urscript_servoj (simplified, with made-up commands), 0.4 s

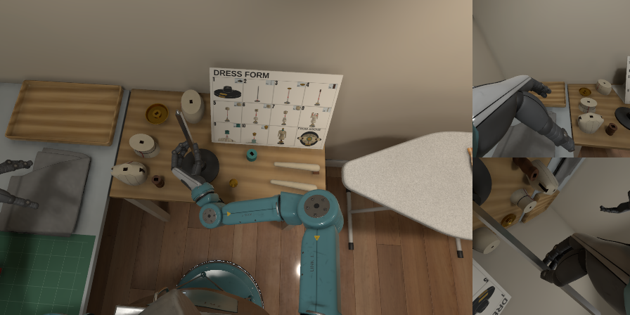R joints 84 12 -115 102 -29 -64 25, 543 73 238, 100 -4 -1, 4 100 -3, 9, tips 15 33 124, 25 57 126, 6 57 125. L joints -28 59 61 121 84 -74 42, 379 457 322, 24 -52 -82, -91 -42 0, 96, tips 15 12 123, 21 -106 124, 4 -106 125. Torso joints 349. Base. Camera 224 -95 1095, 33 3 -95, 7 -100 -1
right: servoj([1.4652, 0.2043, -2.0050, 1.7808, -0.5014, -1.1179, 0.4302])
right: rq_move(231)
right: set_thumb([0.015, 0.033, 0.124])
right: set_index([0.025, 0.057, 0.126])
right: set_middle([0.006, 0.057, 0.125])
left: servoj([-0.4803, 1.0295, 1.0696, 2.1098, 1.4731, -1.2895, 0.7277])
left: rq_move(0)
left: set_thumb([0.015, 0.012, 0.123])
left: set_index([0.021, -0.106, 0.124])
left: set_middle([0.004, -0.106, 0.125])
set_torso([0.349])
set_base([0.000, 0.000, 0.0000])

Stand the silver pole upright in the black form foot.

right: servoj([1.4568, 0.1866, -2.0013, 1.7508, -0.5030, -1.1082, 0.4337])
right: rq_move(255)
right: set_thumb([0.016, 0.048, 0.120])
right: set_index([0.022, 0.049, 0.123])
right: set_middle([0.006, 0.049, 0.122])
